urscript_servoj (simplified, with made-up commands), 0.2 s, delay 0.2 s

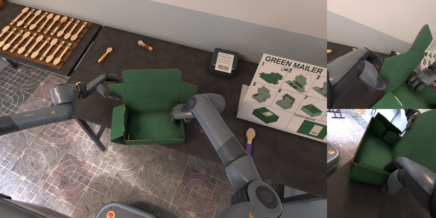R joints 49 46 -58 81 97 -60 -62, 603 -134 799, 1 -4 -100, -3 100 -4, 0, tips 3 38 121, 24 51 120, 6 59 124, -14 68 120. L joints 23 64 -54 103 30 6 92, 614 137 911, 11 -87 -47, -99 -4 -15, 47, tips 17 -14 124, 26 -77 124, 6 -77 124, -15 -77 121. Torso joints 669. Base. Camera 209 -184 1659, 45 15 -88, 32 -95 0
right: servoj([0.8633, 0.8094, -1.0187, 1.4129, 1.6927, -1.0481, -1.0797])
right: rq_move(254)
right: set_thumb([0.003, 0.038, 0.121])
right: set_index([0.024, 0.051, 0.120])
right: set_middle([0.006, 0.059, 0.124])
right: set_ring([-0.014, 0.068, 0.120])
left: servoj([0.4049, 1.1173, -0.9375, 1.7914, 0.5258, 0.1061, 1.6106])
left: rq_move(131)
left: set_thumb([0.017, -0.014, 0.124])
left: set_index([0.026, -0.077, 0.124])
left: set_middle([0.006, -0.077, 0.124])
left: set_ring([-0.015, -0.077, 0.121])
set_torso([0.669])
set_base([0.000, 0.000, 0.0000])

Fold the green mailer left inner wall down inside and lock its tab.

right: servoj([0.8637, 0.8059, -1.0204, 1.4064, 1.6922, -1.0504, -1.0881])
right: rq_move(255)
right: set_thumb([0.015, 0.070, 0.106])
right: set_index([0.023, 0.042, 0.116])
right: set_middle([0.006, 0.047, 0.118])
right: set_ring([-0.014, 0.062, 0.119])
left: servoj([0.6059, 1.0798, -1.1285, 1.5872, 0.5926, 0.2870, 1.6805])
left: rq_move(143)
left: set_thumb([0.017, -0.019, 0.124])
left: set_index([0.027, -0.078, 0.124])
left: set_ring([-0.016, -0.077, 0.121])
set_base([0.000, 0.000, -0.0005])
